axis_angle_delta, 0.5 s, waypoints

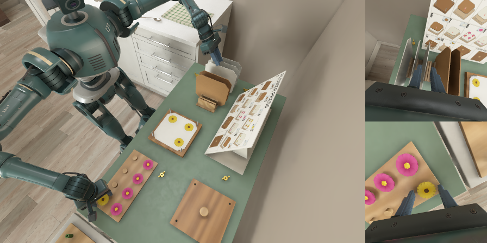R 382 -490 873, 0 0 -100, -42 -91 0, 58. L 556 284 1050, 57 -3 -82, -6 -100 0, 22. Base. Camera 739 -449 1680, -25 46 -85, 89 46 -1

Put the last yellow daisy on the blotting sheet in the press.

right position: 0.0 0.0 0.0; rotation: 0.11 -0.34 0.93 0.2; gripper: 4.1
left position: -0.1 -0.1 0.1; rotation: 0.01 -0.30 -0.95 0.3; gripper: 2.2
base: 0.0 0.0 0.0
